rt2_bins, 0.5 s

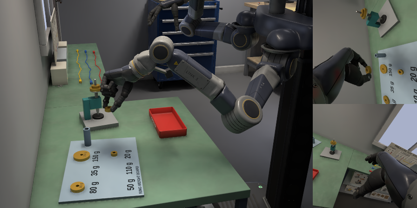R 458 -135 313, 20 23 -95, 98 2 21, 96, tips 15 -12 123, 21 106 124, 4 106 125, -13 107 122, -28 104 102. L 652 374 166, 44 40 -81, -67 74 0, 12, tips 15 -27 124, 15 -64 126, 7 -44 68, -10 -41 60, -21 -40 54. Base. Camera 546 1345 583, -3 -92 -39, -100 4 0

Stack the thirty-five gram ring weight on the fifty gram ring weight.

0 128 128 128 128 128 128 0 128 128 128 128 128 128 128 128 128 128 128 128 128 128 128 157 44 151 129 128 90 255 128 128 128 128 128 128 128 128 128 128 128 128 128 128 128 128 128 128
